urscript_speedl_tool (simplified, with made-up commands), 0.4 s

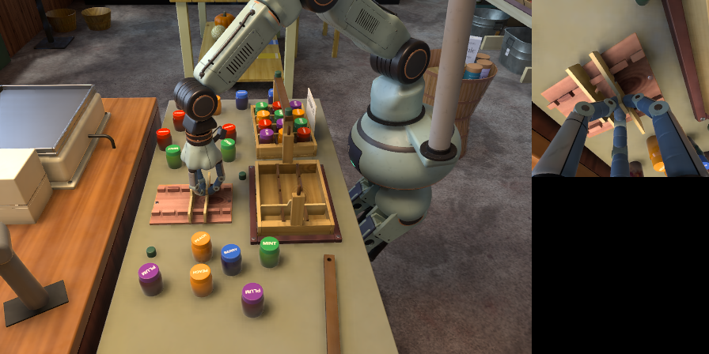R -145 665 779, 0 100 0, 54 1 -84, 0, tips 0 -6 146, 10 7 146, -5 3 145. Base. Camera 715, 1 63 78, 100 -1 0

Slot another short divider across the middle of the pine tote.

speedl(in_tool([0.003, 0.002, -0.063, -0.02, -0.02, 0.17]), a=5)
rq_move(212)
set_thumb([0.000, 0.000, 0.000])
set_index([0.000, 0.000, 0.000])
set_middle([0.000, 0.000, 0.000])
set_base([0.000, 0.000, 0.000])
